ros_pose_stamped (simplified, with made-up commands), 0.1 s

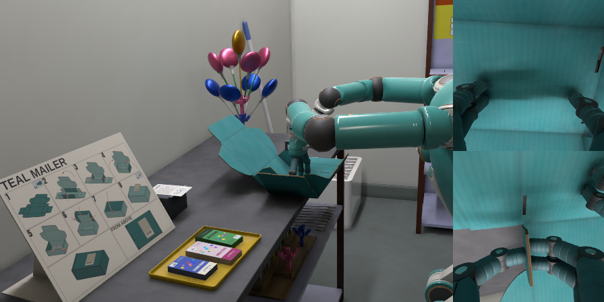R 591 -116 55, 50 16 -85, -5 99 16, 0, tips 0 -10 129, 12 5 130, -12 5 130. L 539 34 18, 0 -1 -100, 5 100 -1, 104, tips 0 61 146, 12 -60 147, -12 -60 147. Base. Camera 140 1588 593, 37 -89 -28, -93 -37 -6
right_pose: {position: {x: 0.5909, y: -0.1155, z: 0.0553}, orientation: {x: -0.002, y: 0.962, z: 0.084, w: 0.260}}
right_gripper: {position: 0.0000}
right_thumb: {thumb_x: 0.0000, thumb_y: -0.0097, thumb_z: 0.1288}
right_index: {index_x: 0.0115, index_y: 0.0053, index_z: 0.1299}
right_middle: {middle_x: -0.0115, middle_y: 0.0055, middle_z: 0.1298}
left_pose: {position: {x: 0.5387, y: 0.0336, z: 0.0184}, orientation: {x: 0.025, y: 1.000, z: -0.003, w: 0.001}}
left_gripper: {position: 0.1040}
left_thumb: {thumb_x: 0.0000, thumb_y: 0.0613, thumb_z: 0.1456}
left_index: {index_x: 0.0115, index_y: -0.0597, index_z: 0.1468}
left_middle: {middle_x: -0.0115, middle_y: -0.0601, middle_z: 0.1468}
base: {forward: 0.0000, left: 0.0000, turn_left: 0.000}

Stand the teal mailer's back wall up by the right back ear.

right_pose: {position: {x: 0.5734, y: -0.1142, z: 0.0388}, orientation: {x: 0.006, y: 0.972, z: 0.068, w: 0.223}}
right_thumb: {thumb_x: 0.0000, thumb_y: 0.0077, thumb_z: 0.1154}
right_index: {index_x: 0.0115, index_y: -0.0092, index_z: 0.1204}
right_middle: {middle_x: -0.0115, middle_y: -0.0101, middle_z: 0.1200}
left_pose: {position: {x: 0.5379, y: 0.0335, z: 0.0052}, orientation: {x: 0.024, y: 1.000, z: 0.012, w: 0.000}}
left_gripper: {position: 0.1082}
left_thumb: {thumb_x: 0.0000, thumb_y: 0.0613, thumb_z: 0.1460}
left_index: {index_x: 0.0115, index_y: -0.0687, index_z: 0.1448}
left_middle: {middle_x: -0.0115, middle_y: -0.0598, middle_z: 0.1471}
base: {forward: 0.0000, left: 0.0001, turn_left: 0.000}
